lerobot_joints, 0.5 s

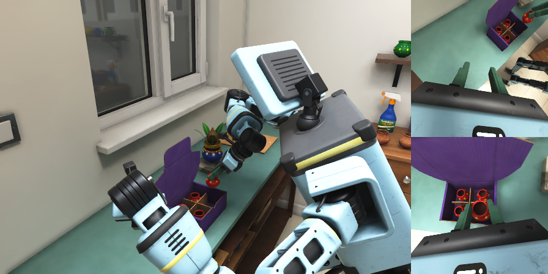R joints 134 21 -95 134 -120 101 116, 444 -61 164, 67 -5 -74, -8 -100 -1, 35. L joints 95 53 -23 89 -79 103 -40, 550 340 262, 19 -62 -76, -96 -29 0, 44. Torso joints 325. Base. Camera 282 919 752, 18 -90 -40, -98 -19 0
{"right_j1.pos": 134.3, "right_j2.pos": 21.2, "right_j3.pos": -95.3, "right_j4.pos": 134.3, "right_j5.pos": -120.3, "right_j6.pos": 100.6, "right_j7.pos": 116.0, "right_grip.pos": 32, "left_j1.pos": 95.0, "left_j2.pos": 53.4, "left_j3.pos": -23.4, "left_j4.pos": 89.0, "left_j5.pos": -79.4, "left_j6.pos": 103.3, "left_j7.pos": -39.7, "left_grip.pos": 40, "t1.pos": 325.3, "forward.pos": 0.0, "left.pos": 0.0, "turn_left.pos": 0.0}

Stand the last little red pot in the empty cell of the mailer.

{"right_j1.pos": 133.2, "right_j2.pos": 17.4, "right_j3.pos": -97.6, "right_j4.pos": 132.1, "right_j5.pos": -122.8, "right_j6.pos": 100.3, "right_j7.pos": 117.6, "right_grip.pos": 20, "left_j1.pos": 95.5, "left_j2.pos": 53.4, "left_j3.pos": -23.3, "left_j4.pos": 89.0, "left_j5.pos": -79.3, "left_j6.pos": 103.5, "left_j7.pos": -39.5, "left_grip.pos": 40, "t1.pos": 322.7, "forward.pos": -0.1, "left.pos": 0.0, "turn_left.pos": 0.0}
